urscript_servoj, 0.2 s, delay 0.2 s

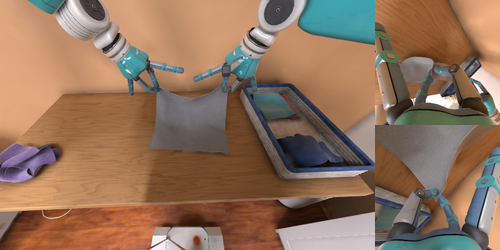R joints 51 32 -56 87 55 -71 54, 523 -116 120, 25 24 -94, 97 1 26, 0, tips 0 -6 122, 98 0 106, 0 6 121, -98 0 106. L joints 94 33 -130 83 -25 9 10, 530 98 121, 22 -47 -85, 97 0 25, 0, tips 0 1 119, 98 0 107, 0 -11 123, -99 0 106. Torso joints 632. Base. Head 0 48. Camera 155 0 354, 67 0 -74, 0 -100 0
servoj([0.8816, 0.5646, -0.9697, 1.5124, 0.9579, -1.2417, 0.9374]) # right
rq_move(255) # right
set_thumb([0.000, -0.006, 0.122]) # right
set_index([0.098, 0.000, 0.106]) # right
set_middle([0.000, 0.006, 0.121]) # right
set_ring([-0.098, 0.000, 0.106]) # right
servoj([1.6479, 0.5676, -2.2629, 1.4456, -0.4319, 0.1593, 0.1777]) # left
rq_move(255) # left
set_thumb([0.000, 0.001, 0.119]) # left
set_index([0.098, 0.000, 0.107]) # left
set_middle([0.000, -0.011, 0.123]) # left
set_ring([-0.099, 0.000, 0.106]) # left
set_torso([0.632])
set_base([0.000, 0.000, 0.0000])
set_head([0.0005, 0.8382])

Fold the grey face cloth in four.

servoj([0.8822, 0.5663, -0.9684, 1.5143, 0.9595, -1.2429, 0.9374]) # right
set_thumb([0.000, 0.002, 0.117]) # right
set_index([0.099, 0.000, 0.106]) # right
set_middle([0.000, -0.002, 0.116]) # right
servoj([1.6921, 0.5294, -2.3436, 1.4458, 0.0245, 0.1474, -0.2174]) # left
set_thumb([0.000, -0.002, 0.117]) # left
set_index([0.099, 0.000, 0.106]) # left
set_middle([0.000, 0.002, 0.116]) # left
set_base([0.000, 0.000, -0.0004])
set_head([0.0023, 0.8378])
